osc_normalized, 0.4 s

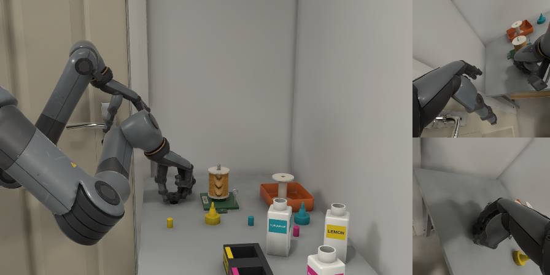R 555 -44 874, -1 0 -100, 99 15 -1, 32, tips 17 23 123, 26 71 125, 6 71 124, -13 40 62. L 493 113 1034, 0 0 -100, -100 0 0, 96, tips 17 13 122, 29 -106 123, 6 -107 125, -18 -107 121. Base. Camera 48 -1073 1300, 49 84 -23, 86 -51 0

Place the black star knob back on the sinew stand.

[0.000, 0.001, 0.126, 0.000, 0.000, 0.000, 0.64, -0.005, -0.023, 0.007, 0.006, 0.011, 0.001, 0.000, 0.008, 0.004, 0.000, 0.003, -0.017, 0.000, 0.000, 0.000, 0.000, 0.000, 0.000, -1.00, 0.000, 0.000, 0.000, 0.000, 0.000, 0.000, 0.000, 0.000, 0.000, 0.000, 0.000, 0.000, 0.000, 0.000, 0.000]
